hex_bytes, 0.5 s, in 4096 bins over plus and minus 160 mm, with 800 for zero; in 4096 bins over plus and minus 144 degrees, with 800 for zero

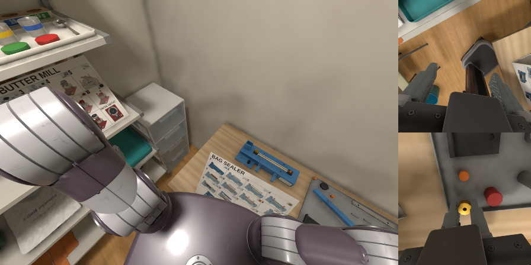R 444 869 -55, 0 100 0, 82 0 -58, 22. L -349 514 243, -1 100 0, 96 1 27, 94. Base. Camera 906, 0 80 61, 100 0 0

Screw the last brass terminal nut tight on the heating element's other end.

D186335DD7FD804695FEE809803802800800800000800800800
